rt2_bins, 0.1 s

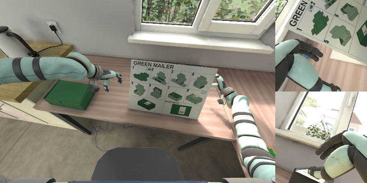R 558 -427 940, 68 57 -46, 58 -5 81, 26, tips 13 20 104, 18 59 105, 4 58 105. L 440 119 1014, 3 -2 -100, -71 70 -3, 67, tips 13 1 104, 17 -78 105, 3 -79 105. Base. Head 0 48. Camera 114 -1 1403, 60 0 -80, 0 -100 0

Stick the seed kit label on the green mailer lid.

0 130 130 124 130 128 128 185 128 131 128 128 126 128 128 127 128 128 128 128 128 128 128 46 128 128 128 128 128 128 128 128 128 128 128 128 128 128
